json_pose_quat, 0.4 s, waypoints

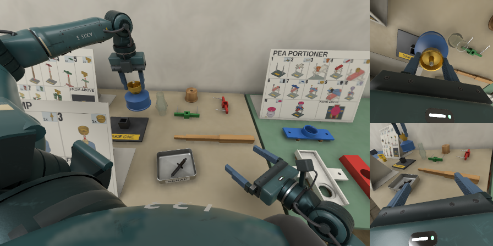R 398 27 108, 40 88 -24, 91 -41 0, 110. L 437 490 181, -1 0 -100, 60 -80 -1, 53. Base. Head 32 46. Camera 98 44 512, 59 37 -72, 54 -84 0
{"right": {"position": [0.398, 0.027, 0.108], "rotation": [0.334, -0.661, -0.427, -0.520], "gripper": 0.110}, "left": {"position": [0.437, 0.490, 0.181], "rotation": [0.004, -0.948, -0.319, 0.003], "gripper": 0.053}, "base": [0.000, 0.000, 0.000], "head": [0.565, 0.797]}

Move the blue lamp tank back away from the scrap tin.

{"right": {"position": [0.398, 0.026, 0.109], "rotation": [0.334, -0.660, -0.427, -0.520]}, "left": {"position": [0.490, 0.572, 0.151], "rotation": [0.007, -0.938, -0.348, 0.000], "gripper": 0.044}, "head": [0.562, 0.796]}
